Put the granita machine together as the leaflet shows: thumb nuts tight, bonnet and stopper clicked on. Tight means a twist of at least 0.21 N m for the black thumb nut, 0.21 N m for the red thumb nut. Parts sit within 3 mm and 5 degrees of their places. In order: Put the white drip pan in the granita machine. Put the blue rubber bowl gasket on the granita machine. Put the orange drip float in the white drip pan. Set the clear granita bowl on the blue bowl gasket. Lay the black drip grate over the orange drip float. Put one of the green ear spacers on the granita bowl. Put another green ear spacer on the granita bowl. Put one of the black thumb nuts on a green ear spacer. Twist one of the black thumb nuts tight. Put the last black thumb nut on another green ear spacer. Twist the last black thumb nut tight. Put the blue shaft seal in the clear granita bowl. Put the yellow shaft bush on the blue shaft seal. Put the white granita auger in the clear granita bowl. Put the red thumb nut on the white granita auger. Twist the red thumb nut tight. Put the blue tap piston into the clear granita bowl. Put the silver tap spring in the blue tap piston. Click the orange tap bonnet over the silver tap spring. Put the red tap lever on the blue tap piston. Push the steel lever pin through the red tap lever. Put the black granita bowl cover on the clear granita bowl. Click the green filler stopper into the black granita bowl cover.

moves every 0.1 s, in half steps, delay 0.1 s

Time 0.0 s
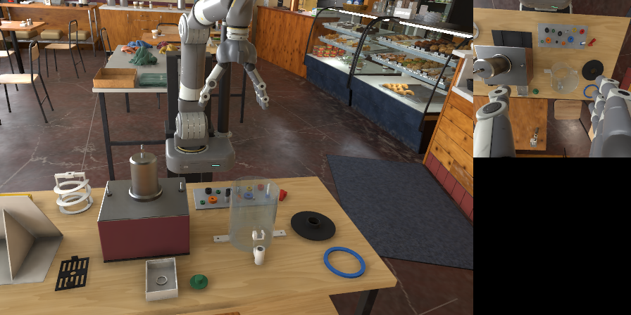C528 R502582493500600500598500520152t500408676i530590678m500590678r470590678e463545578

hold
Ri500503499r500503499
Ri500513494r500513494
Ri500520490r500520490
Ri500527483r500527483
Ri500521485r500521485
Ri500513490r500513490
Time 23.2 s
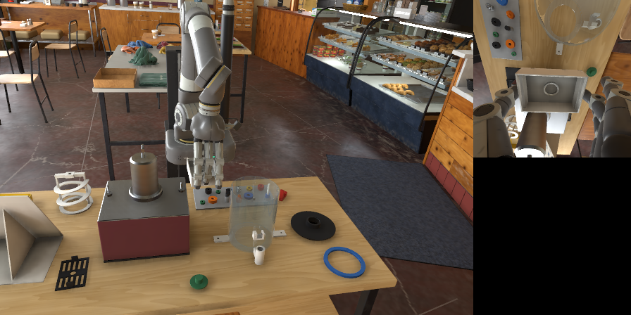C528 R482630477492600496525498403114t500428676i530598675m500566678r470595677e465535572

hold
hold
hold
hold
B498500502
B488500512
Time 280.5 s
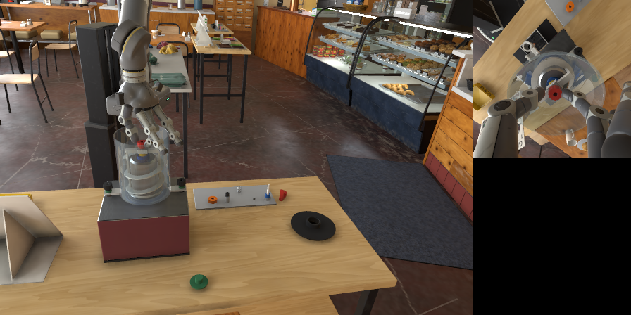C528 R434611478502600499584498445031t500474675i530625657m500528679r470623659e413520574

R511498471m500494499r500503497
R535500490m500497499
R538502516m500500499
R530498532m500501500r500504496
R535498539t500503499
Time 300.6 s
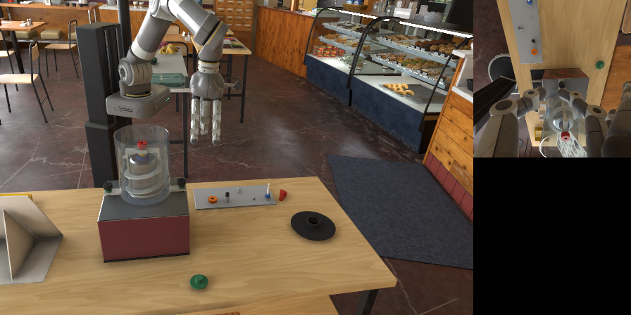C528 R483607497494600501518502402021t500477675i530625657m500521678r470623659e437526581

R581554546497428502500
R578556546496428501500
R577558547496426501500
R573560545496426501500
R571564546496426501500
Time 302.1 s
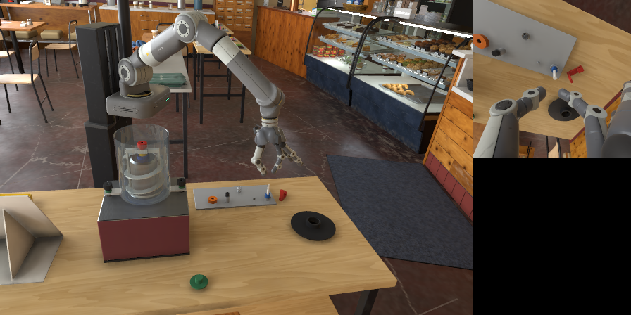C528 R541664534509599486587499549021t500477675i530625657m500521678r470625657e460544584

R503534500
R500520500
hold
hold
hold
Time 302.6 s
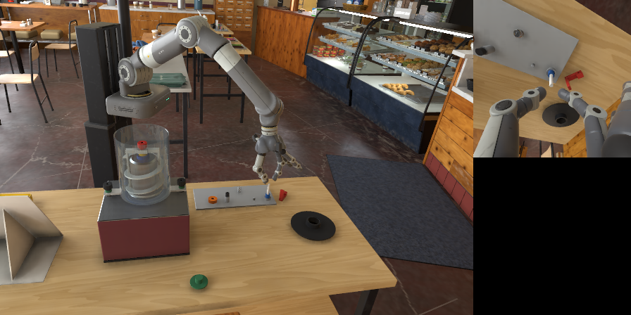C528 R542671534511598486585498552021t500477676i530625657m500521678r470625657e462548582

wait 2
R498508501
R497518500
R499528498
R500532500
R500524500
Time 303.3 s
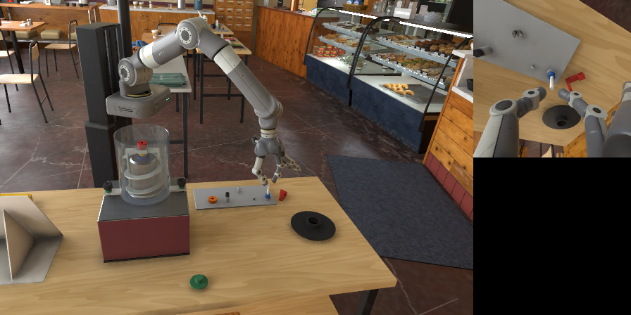C528 R542674534511598486585498552021t500477676i530625657m500521678r470625657e463550581

R500514500
hold
hold
hold
Rt500504500m500495500
hold
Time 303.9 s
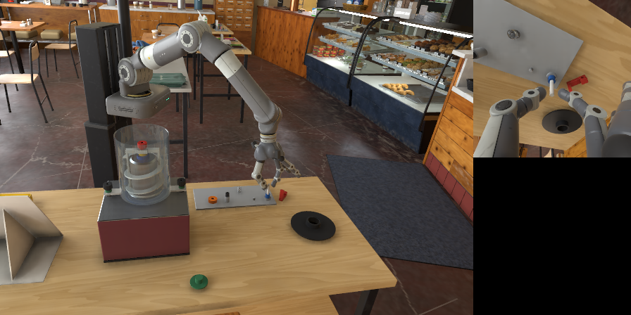C528 R542678534511598486585498552021t500477676i530625657m500521678r470625657e464552581

Rt500504500m500495500
Rt500504500m500495500
Rt500504500m500495500
Rt500504500m500495500
Rt500504500m500495500
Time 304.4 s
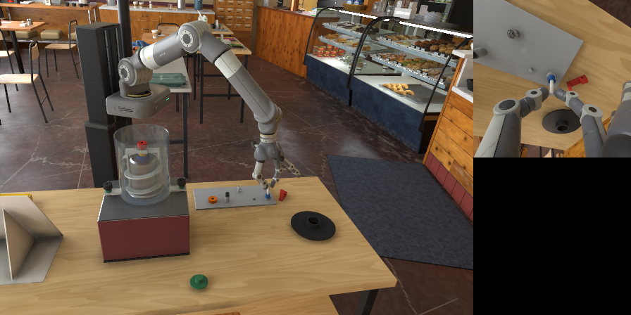C528 R542678534511598486585498552008t500482675i530625657m500514678r470625657e464552581

Rt500501500i500499501m500497499
Rt500503498i500496503m500493496r500496503
Rt500506497i500493506m500489494r500493506
Rt500507497i500492506m500489495r500492506
Ri500492506r500492506
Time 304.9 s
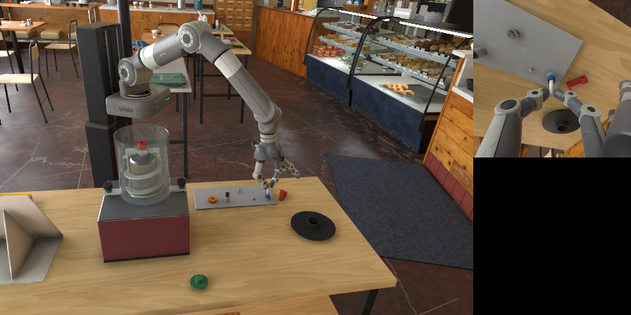C528 R542678534511598486585498552004t500484675i530620661m500511677r470620661e464552581

R500500500i500492506r500492506
Ri500492505r500492505
Ri500492505r500492505
R500490500i500492505r500492505
R500474500i500492505r500492505
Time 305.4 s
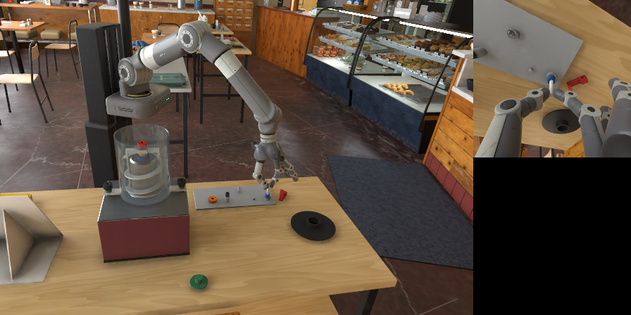C528 R542678534511598486585498552004t500484675i530607669m500511677r470608669e464552581

R490460497i500492505r500492504
R474454495i500491504r500491504
R447456490501502502500
R418460485501506502500
R395462482500508500500
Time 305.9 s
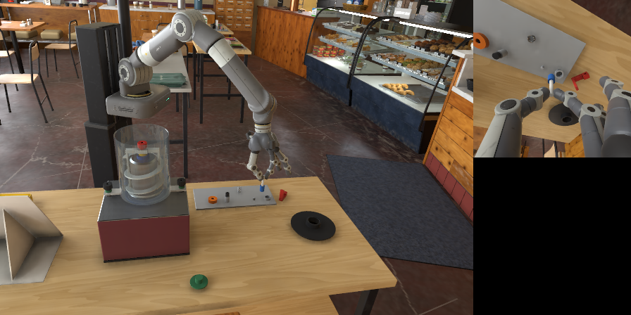C528 R533667532510598486586498551004t500484675i530595676m500511677r470596675e458543582

R385458482500508500500
R384456484501510502500
R385454482501510502500
R385450482501510502500
R387448484501512502500
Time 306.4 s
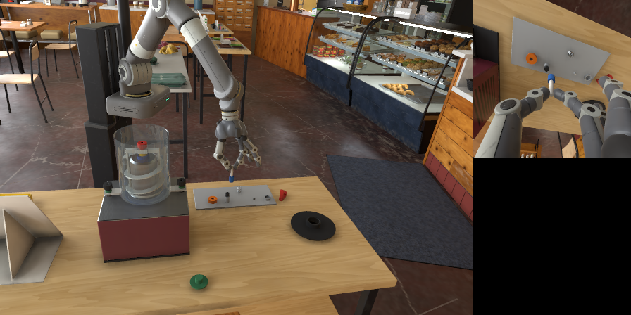C528 R501655527510598484590498544004t500484675i530595676m500511677r470595675e438524584

R388446483501514502500
R390444482501512502500
R390444482502512503500
R390442482502512503500
R392440477500512503500
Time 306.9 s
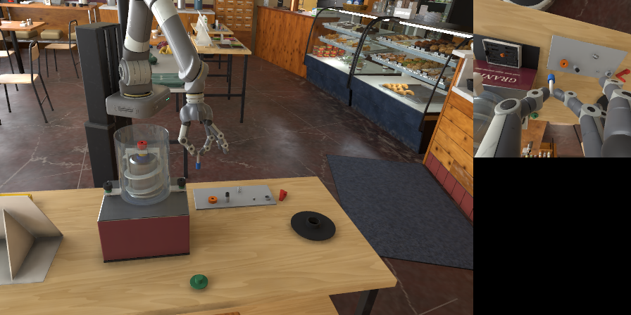C528 R470639523508598484594498533004t500484675i530595676m500511677r470595675e417511593

R393438476500512503500
R396438474501510502500
R401438470501510502500
R412446467501508502500
R426456466501506502500
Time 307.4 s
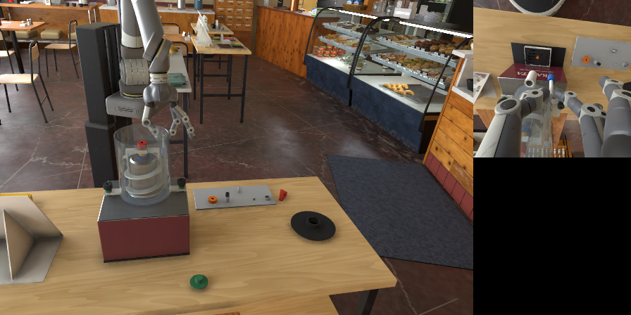C528 R441622516506598483597498524004t500484675i530595676m500511677r470595675e403505605

R448476462501506502500
R469502460
R488520469
R496526485
R499518498
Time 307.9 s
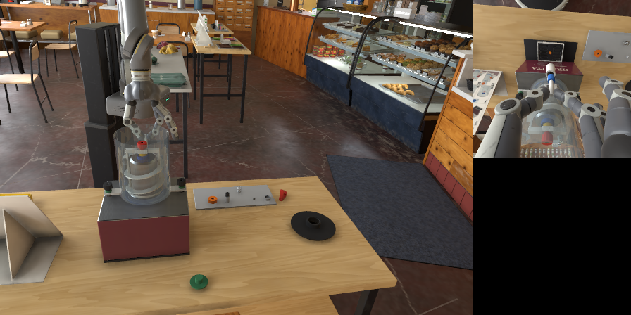C528 R431621507505598483598498521004t500484675i530595676m500511677r470595675e401505602

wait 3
R500500500
hold
hold
R499502498499500498500
R499506498
R497510500499500498500
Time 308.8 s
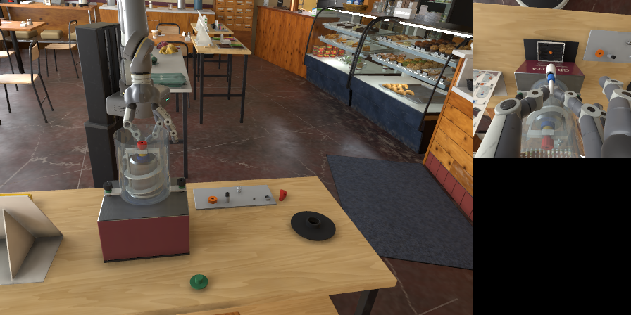C528 R431623507506598483598498521004t500484675i530595676m500511677r470595675e401506601

R500514500
R500518500
R500522500t500507497i500500501m500491497r500499501
R500524500
R500522500
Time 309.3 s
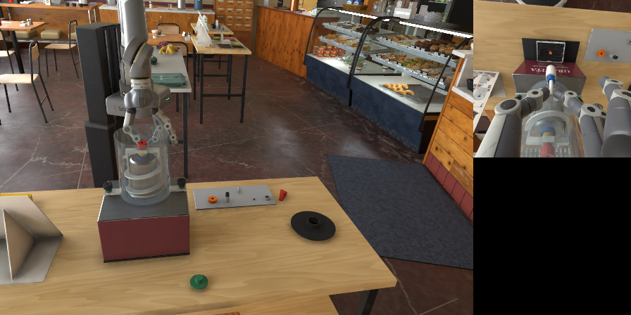C528 R431627507506598482598497521004t500484675i530595676m500512678r470595676e402506599

R500522500
R498522501
R498522501
R500522500
R500518500
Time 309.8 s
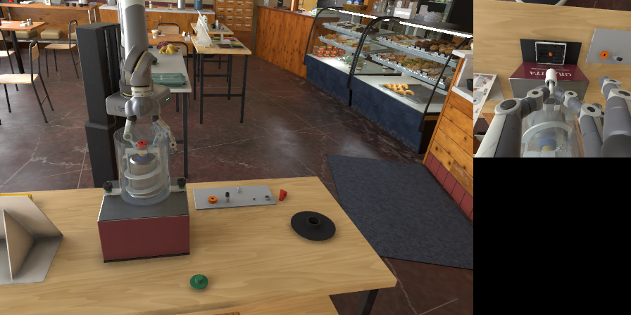C528 R431634507506598482598497521004t500484675i530595677m500512678r470594676e403508596

R500512500
R500506500
hold
hold
hold
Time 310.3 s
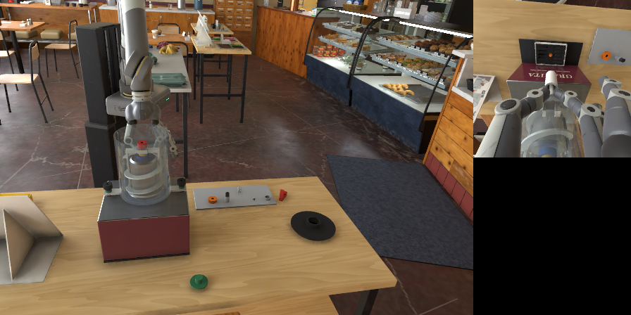C528 R431637507506598482598497521004t500484675i530595677m500512678r470594676e404508594

hold
Rt500503499m500495498
Rt500499500m500499500
Rt500498500m500501500
Rt500497500m500503500
Rt500497500m500504500
Rt500494500i500509496m500508500r500509496
Rt500496500i500517491m500506500r500517491
Ri500521487r500517490
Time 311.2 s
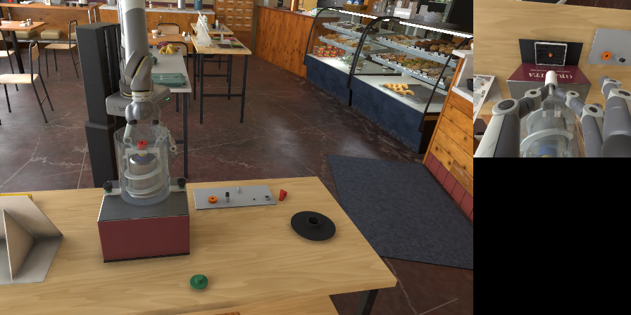C528 R431637507506598482598497521014t500480675i530597676m500517678r470596676e404508594

Rt500499501i500516489r500516489
Ri500512490r500514489
R500494500i500506494r500511492
R500484500i500505496r500507495
R500474500
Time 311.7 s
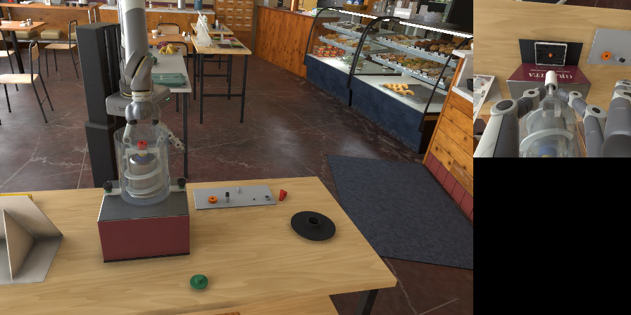C528 R431636507506598482598497521020t500477676i530618662m500521678r470622659e404508594

R500466500
R500466500i500505496
R500476500r500501498
R500488500
R500496500r500503497
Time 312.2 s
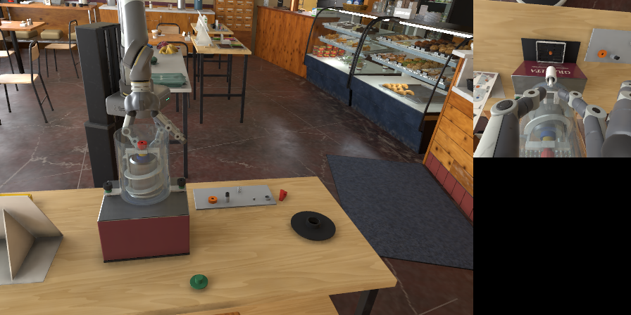C528 R431629507506598482598497521020t500477676i530624658m500521678r470623659e402507599

Rr500503497
Rr500503497
Rr500503497
Rr500503497
Rr500503497
hold
Rr500503497
R500502507500502500500t500497500m500503500r500503497
R501504522
